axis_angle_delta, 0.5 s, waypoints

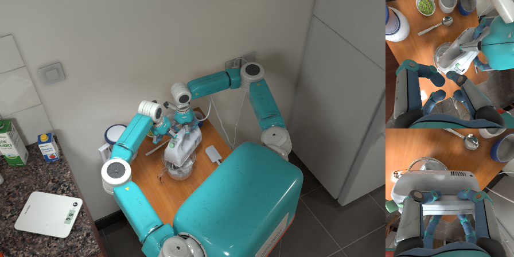R 452 -242 234, -4 -3 -100, -61 -79 4, 44, tips 0 -30 122, 28 0 123, 0 27 122, -28 0 121. L 468 -137 291, 5 -34 -94, 9 -93 34, 6, tips 0 0 124, 19 0 91, 0 -19 91, -19 0 91. Base. Camera -345 597 1561, 44 -49 -75, -77 -64 -3

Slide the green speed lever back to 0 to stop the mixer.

right position: 0.0 0.0 0.1; rotation: -0.99 -0.12 0.04 0.4; gripper: 2.9; thumb: -0.1 2.1 -0.9; index: -3.8 0.8 -2.6; middle: -0.7 -4.0 -2.7; ring: 3.9 1.0 -2.7
left position: 0.2 -1.5 -1.3; rotation: -0.08 0.44 0.89 1.0; gripper: 0.6; thumb: 0.0 0.0 0.0; index: 0.0 0.0 0.0; middle: 0.0 0.0 0.0; ring: 0.0 0.0 0.0
base: 0.0 0.0 0.0
